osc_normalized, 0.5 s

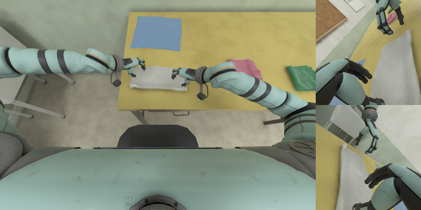R 401 -100 876, 14 18 -97, 61 76 23, 44, tips 13 11 104, 18 68 105, 4 68 106. L 454 95 875, 13 -18 -97, -60 77 -22, 45, tips 13 -11 104, 18 -68 106, 3 -68 105. Base. Head 0 63. Camera 125 0 1324, 32 0 -95, 0 -100 0

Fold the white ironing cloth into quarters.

[0.049, 0.171, -0.011, -0.134, 0.052, 0.442, -0.10, 0.000, 0.000, 0.000, 0.000, 0.000, 0.000, 0.000, 0.000, 0.000, 0.133, -0.179, -0.024, 0.109, 0.060, -0.462, -0.11, 0.000, 0.000, 0.000, 0.000, 0.000, 0.000, 0.000, 0.000, 0.000, 0.000, 0.000, 0.000, 0.000, 0.000]
